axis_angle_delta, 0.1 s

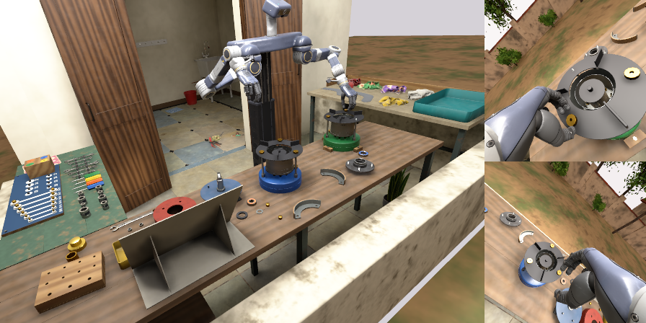R 369 -410 425, 0 0 -100, 100 8 0, 38, tips 15 20 125, 24 73 125, 6 73 126, -10 40 66, -21 39 60. L 404 281 218, -1 0 -100, -99 12 1, 33, tips 15 -23 124, 24 -71 126, 7 -70 125, -10 -40 66, -22 -39 60. Base. Camera 1460 -1162 782, -76 45 -47, 55 83 -9

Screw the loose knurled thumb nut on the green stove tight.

right position: 0.0 0.0 0.0; gripper: 3.8; thumb: 0.0 0.0 0.0; index: 0.0 0.0 0.0; middle: 0.0 0.0 0.0; little: 0.0 0.0 0.0
left position: 0.0 0.0 -0.9; rotation: 0.19 -0.13 -0.97 0.1; gripper: 3.3; thumb: 0.0 0.0 0.0; middle: 0.0 0.0 0.0; ring: 0.0 0.0 0.0; little: 0.0 0.0 0.0
base: 0.0 0.0 0.0
